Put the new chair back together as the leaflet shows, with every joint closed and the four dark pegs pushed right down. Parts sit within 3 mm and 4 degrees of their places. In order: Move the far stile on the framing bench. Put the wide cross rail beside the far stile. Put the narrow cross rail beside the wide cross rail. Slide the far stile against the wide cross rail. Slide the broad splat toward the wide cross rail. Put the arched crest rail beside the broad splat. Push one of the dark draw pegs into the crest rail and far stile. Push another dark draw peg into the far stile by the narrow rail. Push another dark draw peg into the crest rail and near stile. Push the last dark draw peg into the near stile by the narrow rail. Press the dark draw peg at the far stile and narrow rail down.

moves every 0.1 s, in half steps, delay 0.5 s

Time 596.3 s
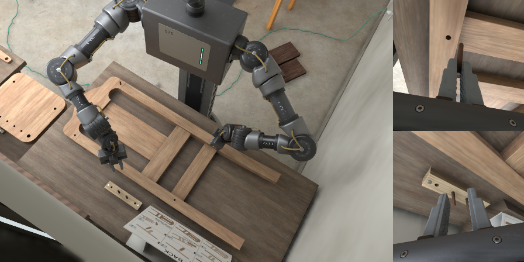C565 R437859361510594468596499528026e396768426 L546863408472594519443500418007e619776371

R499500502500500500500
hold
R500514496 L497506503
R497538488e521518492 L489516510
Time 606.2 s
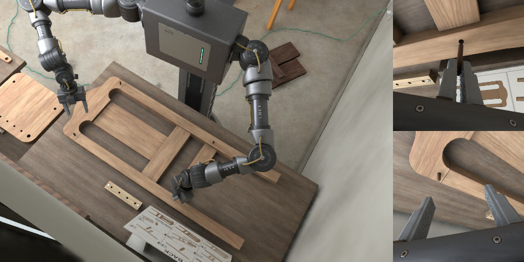C565 R386846428507594466598500522070e356756502 L500867338470594484547500412007e578778357

L500526500
hold
hold
hold
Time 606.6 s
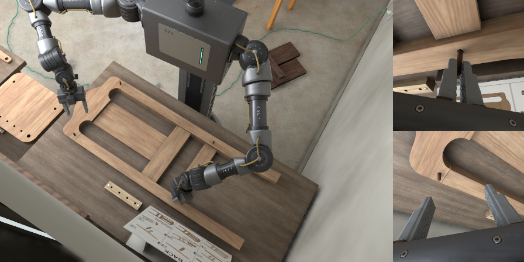C565 R386846428507594466598500522070e356756502 L501874338470594484547500412007e577782358

R501500498 L501500498500500500500
hold
hold
hold
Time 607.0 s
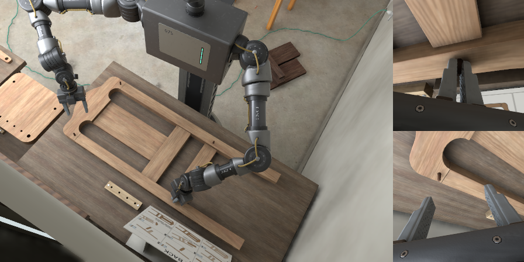C565 R386846428507594466598500522070e356756502 L501876338470594484547500412007e576784359

L500500500500500500519
hold
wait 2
L500498500
L500478500
